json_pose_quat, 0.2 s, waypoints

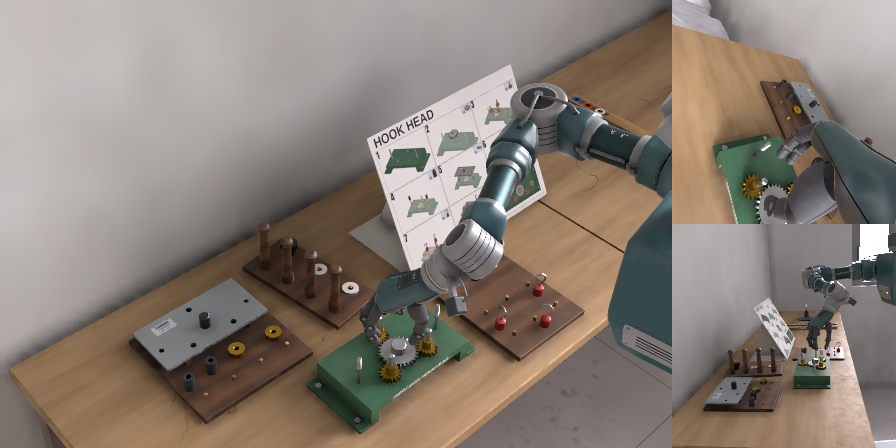R 417 182 145, 0 1 -100, 86 52 1, 46, tips 15 16 125, 24 77 126, 6 78 125, -10 40 62, -22 40 57. Base. Camera -158 1095 1300, 47 -60 -65, -78 -62 2
{"arm": {"position": [0.417, 0.182, 0.145], "rotation": [0.000, 0.492, 0.871, 0.004], "gripper": 0.046, "thumb": [0.015, 0.016, 0.125], "index": [0.024, 0.077, 0.126], "middle": [0.006, 0.078, 0.125], "ring": [-0.010, 0.040, 0.062], "little": [-0.022, 0.040, 0.057]}, "base": [0.000, 0.000, 0.000]}

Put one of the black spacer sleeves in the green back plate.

{"arm": {"position": [0.418, 0.182, 0.150], "rotation": [-0.001, 0.492, 0.871, 0.002], "gripper": 0.047, "ring": [-0.010, 0.040, 0.066], "little": [-0.021, 0.040, 0.058]}}
